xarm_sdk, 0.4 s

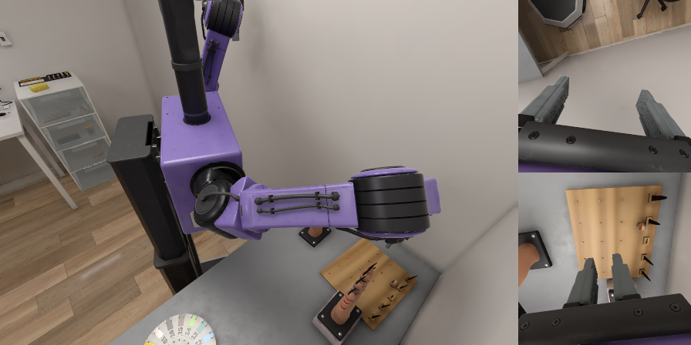R 533 -279 182, -1 0 -100, 46 -89 -1, 24. L 250 500 598, 0 0 -100, 0 100 0, 94. Base. Camera 45 -566 816, 22 72 -66, 96 -28 1
right.set_servo_cartesian([533.3, -279.4, 182.0, -179.6, 0.5, 27.2])
right.set_gripper_position(213)
left.set_servo_cartesian([249.7, 499.7, 597.6, -180.0, 0.1, 180.0])
left.set_gripper_position(850)
base.move(0.0, 0.0, 0.0)

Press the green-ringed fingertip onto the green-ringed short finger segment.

right.set_servo_cartesian([572.5, -352.1, 95.6, -179.9, 0.1, 28.2])
left.set_servo_cartesian([249.7, 499.8, 597.5, -180.0, 0.0, 180.0])
